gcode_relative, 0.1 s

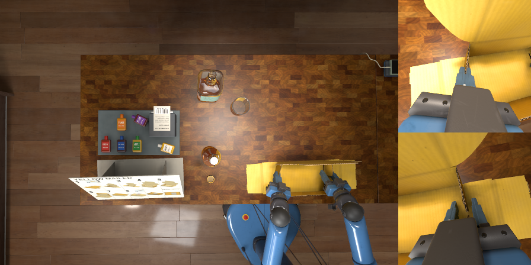R 518 -113 24, 57 3 -82, 5 -100 0, 34. L 511 137 47, 63 -19 -75, -29 -96 0, 2. Base. Camera 692 519 1175, 2 -1 -100, 1 -100 1

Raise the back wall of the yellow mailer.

T1 G91 G1 X0.0 Y0.0 Z0.0 A0.0 B0.0 C0.0 S0.0
T2 G91 G1 X0.0 Y0.0 Z0.0 A0.0 B0.0 C0.0 S0.0
